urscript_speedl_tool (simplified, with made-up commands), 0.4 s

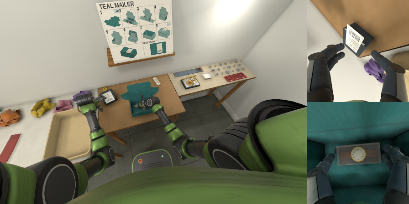R -98 817 466, -13 87 48, 97 0 25, 115, tips 0 -66 145, 12 66 146, -12 66 146. L -422 713 431, 7 73 68, -56 59 -58, 64, tips 0 41 146, 12 -40 147, -12 -40 147. Base. Camera 851, 0 86 52, 100 0 0

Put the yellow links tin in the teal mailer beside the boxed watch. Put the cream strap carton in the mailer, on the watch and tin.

right: speedl(in_tool([0.016, 0.035, -0.166, -0.01, -0.02, -0.02]), a=5)
right: rq_move(10)
right: set_thumb([0.000, -0.003, 0.000])
right: set_index([0.000, 0.000, 0.000])
right: set_middle([0.000, 0.002, 0.000])
left: speedl(in_tool([-0.011, 0.008, 0.016, -0.19, 0.18, 0.49]), a=5)
left: rq_move(126)
left: set_thumb([0.000, 0.000, 0.000])
left: set_index([0.000, 0.000, 0.000])
left: set_middle([0.000, 0.000, 0.000])
set_base([0.000, 0.000, 0.000])
